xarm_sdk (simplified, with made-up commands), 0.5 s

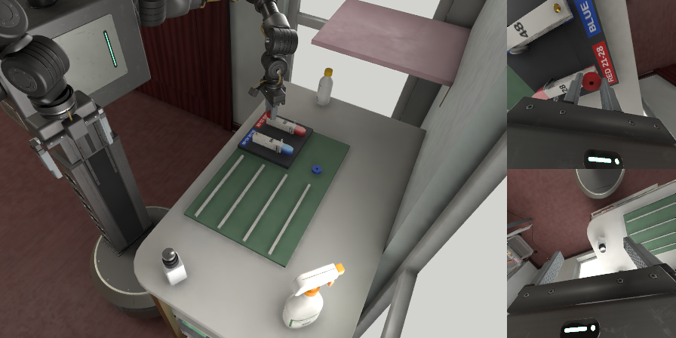R 339 -160 405, 0 0 -100, 0 100 0, 110. L 348 497 77, 1 0 -100, -89 45 -1, 32. Base. Camera 908 -328 952, -39 51 -77, 78 63 2
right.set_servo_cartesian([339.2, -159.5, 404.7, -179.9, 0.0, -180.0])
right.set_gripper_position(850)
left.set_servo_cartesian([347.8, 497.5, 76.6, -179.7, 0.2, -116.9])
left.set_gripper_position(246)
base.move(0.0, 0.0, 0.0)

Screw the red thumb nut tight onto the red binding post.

right.set_servo_cartesian([339.8, -160.3, 404.4, -180.0, 0.0, -180.0])
left.set_servo_cartesian([347.2, 497.0, 76.4, -179.8, 0.2, -116.8])
left.set_gripper_position(324)
base.move(-0.2, 0.0, 0.0)
